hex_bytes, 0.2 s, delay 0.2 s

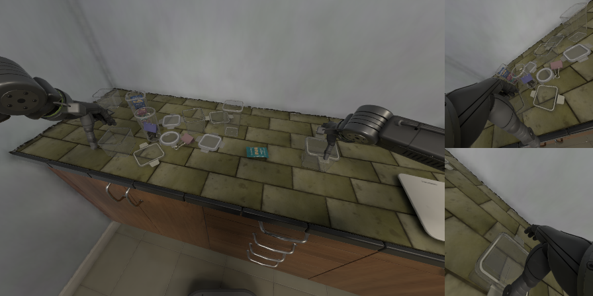R 347 388 408, 3 99 10, 32 -10 94, 81, tips 13 -29 92, 18 108 92, 3 108 93, -11 108 90, -25 103 72. L -328 291 349, 0 100 0, 0 0 -100, 81, tips 13 10 103, 18 -89 104, 3 -90 105, -11 -90 102, -24 -88 86. Base. Head 0 45. Camera 485, 0 71 71, 100 0 0

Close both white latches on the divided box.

8007F98657FD8027EA000800800800800800800800800800800800800800800800800800800800800800000800800800800800800800800800800800800800800800800800800800800
